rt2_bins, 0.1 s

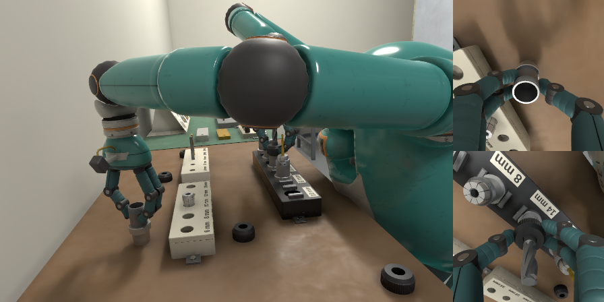R 275 -82 963, 1 -1 -100, -71 71 -2, 32, tips 0 -25 145, 12 23 147, -12 25 147. L 588 134 922, -1 1 -100, 91 -41 -1, 21, tips 0 19 145, 12 -20 146, -12 -20 146. Base. Camera 445 675 1175, -6 -96 -27, -99 8 -7

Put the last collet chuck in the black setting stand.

0 129 128 130 128 128 128 221 128 118 133 128 135 131 128 137 131 126 127 137 128 128 126 241 128 130 130 128 126 129 128 127 129 128 128 128
